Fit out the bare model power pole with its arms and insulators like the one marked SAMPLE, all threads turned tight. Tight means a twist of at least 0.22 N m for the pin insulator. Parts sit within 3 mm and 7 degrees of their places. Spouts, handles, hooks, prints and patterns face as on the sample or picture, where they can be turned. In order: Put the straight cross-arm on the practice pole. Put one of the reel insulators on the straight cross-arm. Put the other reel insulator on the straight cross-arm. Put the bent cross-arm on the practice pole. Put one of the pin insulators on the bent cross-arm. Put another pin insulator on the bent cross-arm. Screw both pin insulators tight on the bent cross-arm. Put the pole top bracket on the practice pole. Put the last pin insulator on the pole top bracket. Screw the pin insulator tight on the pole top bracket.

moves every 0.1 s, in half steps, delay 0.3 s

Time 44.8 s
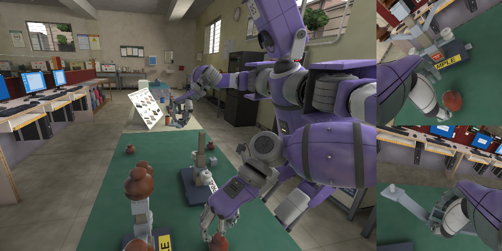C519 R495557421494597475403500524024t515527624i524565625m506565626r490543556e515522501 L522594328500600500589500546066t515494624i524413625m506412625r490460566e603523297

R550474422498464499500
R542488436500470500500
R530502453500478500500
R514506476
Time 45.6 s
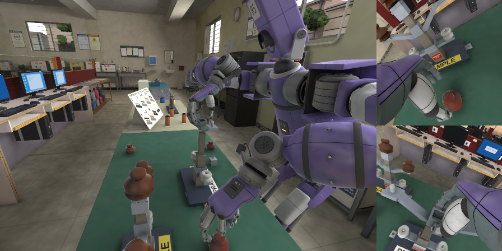C519 R513549393505597475402500480024t515527624i524565625m506565626r490543556e508518479 L522594328500600500589500546066t515494624i524413625m506412625r490460566e603523297

R501516498498500503500 L500548500t500495500i500505500m500505500
R501518498m500490496 L500558500t500495500i500505500
R500514500 L500552500t500495500i500505500m501505500
R500516500 L500538500t500496500i500505500m501505500
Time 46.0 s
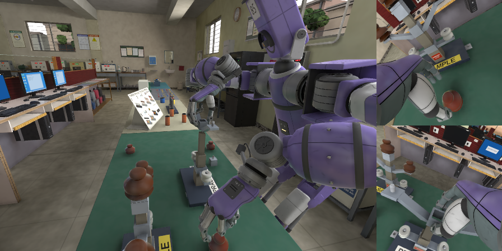C519 R513549392505597474402499479024t515527624i524565625m506565626r490543556e508518479 L522595328500600500589500546065t515493624i524413625m506412625r490460566e602523297

R500520500 L500522500t500496500i500505500m500505500
R500536500 L500510500t500496500i500505500m500505500
R500552500e503526502 Lt500496500i500505500m500505500
R500564500e504530505 Lt500496500i500505500m500505500
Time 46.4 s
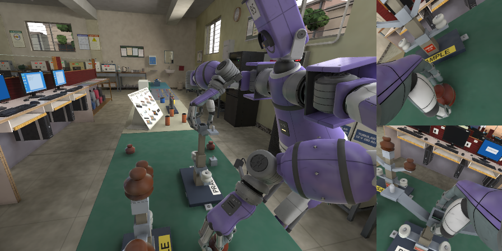C519 R513553392504596474402498479024t515527624i524565625m506565625r490543556e509521480 L522606328500600500589500546053t515487624i524420625m507419625r490460566e599526297

R499566502 Lt500498500i500501500m500501500
R499554502 Lt501491499i499503500m500503499r500500498
R500542500 Lt501484497i499506499m500506498r500500497
R500524500 Lt501482497i499507499m500507498
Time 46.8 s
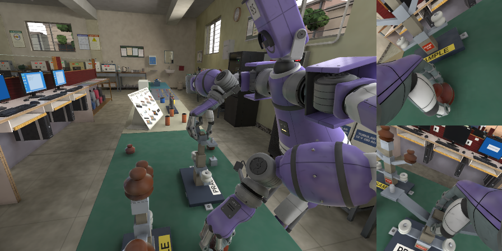C519 R513563392504596474402499479024t515526624i524565625m506565625r490543556e509526480 L522607328500600500589500546046t515485624i524424625m506424626r490460566e598527297

R500514500 Lt501481497i499510499m500509498r500500497
R500506500 Lt501482497i499510498r500500497
R500502500
Lr500500497
